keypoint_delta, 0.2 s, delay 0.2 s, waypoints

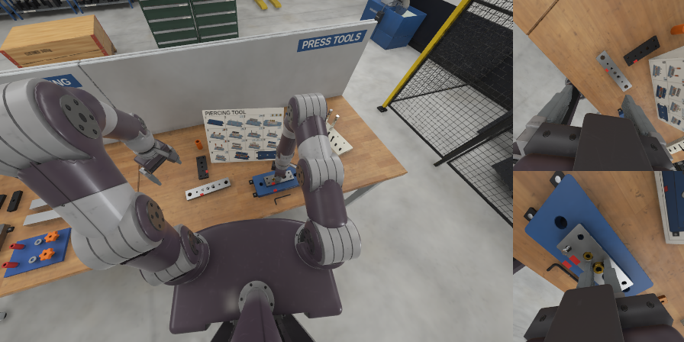R 120 800 430, 0 100 0, 23 0 97, 21. L -331 551 321, 0 100 1, 50 0 86, 94. Base. Camera 863, 0 86 50, 100 0 0

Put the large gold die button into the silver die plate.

R499500500499500493503500507 L499500500 B500501500
